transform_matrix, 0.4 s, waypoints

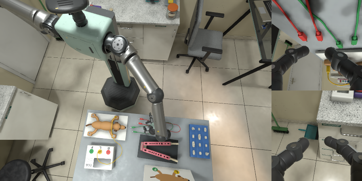R -227 -553 254, -75 -39 -53, -47 88 1, 23, tips 0 -21 145, 23 103 129, 0 19 147, -23 102 129. L 390 526 66, -10 -63 -77, 99 -13 -2, 23, tips 0 22 145, 23 -101 131, 0 -19 147, -23 -101 131. Base. Camera 504 536 1263, -29 -16 -94, -37 93 -4
right matrix: -0.462 -0.467 -0.754 -0.227 -0.254 0.884 -0.393 -0.553 0.850 0.010 -0.527 0.254; gripper: 0.023; thumb: 0.000 -0.021 0.145; index: 0.023 0.103 0.129; middle: 0.000 0.019 0.147; ring: -0.023 0.102 0.129
left matrix: 0.088 0.991 -0.099 0.390 0.767 -0.130 -0.628 0.526 -0.635 -0.021 -0.772 0.066; gripper: 0.023; thumb: 0.000 0.022 0.145; index: 0.023 -0.101 0.131; middle: 0.000 -0.019 0.147; ring: -0.023 -0.101 0.131
base: 0.000 0.000 0.000

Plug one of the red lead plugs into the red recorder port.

right matrix: -0.462 -0.467 -0.754 -0.227 -0.254 0.884 -0.392 -0.553 0.850 0.010 -0.527 0.254
left matrix: 0.095 0.991 -0.090 0.387 0.765 -0.131 -0.631 0.485 -0.637 -0.009 -0.770 0.015; index: 0.023 -0.103 0.129; middle: 0.000 -0.020 0.147; ring: -0.023 -0.103 0.129
